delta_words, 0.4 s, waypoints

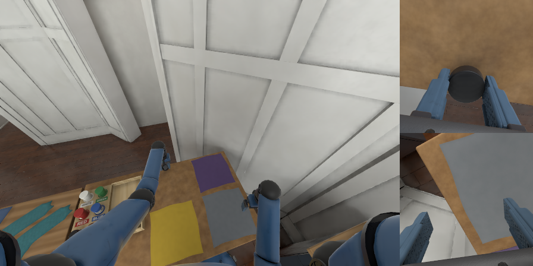R 275 755 215, 0 100 0, -100 0 -4, 94. L -242 830 493, 0 100 0, -96 0 -28, 44. Base. Camera 875, 0 71 71, 100 0 0

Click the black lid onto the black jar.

R right 0 L left 21 up 59 near 21 tipaway 0 close 10 B500500500
